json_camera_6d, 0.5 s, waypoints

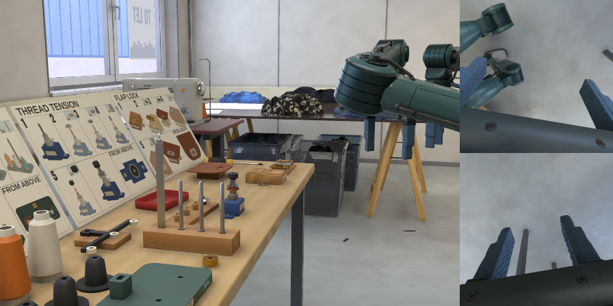R 511 -29 1302, 1 98 18, -61 14 -78, 55. L 349 -7 1153, 2 99 17, -41 -15 90, 110. Base. Camera 358, -1 -98 -17
{"right": {"position": [0.511, -0.029, 1.302], "rotation": [0.790, 0.105, -0.604, -0.613, 0.144, -0.777], "gripper": 0.055}, "left": {"position": [0.349, -0.007, 1.153], "rotation": [-0.911, 0.084, -0.404, -0.412, -0.149, 0.899], "gripper": 0.110}, "base": [0.000, 0.000, 0.000]}

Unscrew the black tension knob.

{"right": {"position": [0.510, -0.029, 1.303], "rotation": [0.790, 0.103, -0.604, -0.613, 0.144, -0.777], "gripper": 0.055}, "left": {"position": [0.349, -0.007, 1.154], "rotation": [-0.911, 0.085, -0.404, -0.412, -0.147, 0.899], "gripper": 0.110}, "base": [0.102, -0.028, 0.137]}
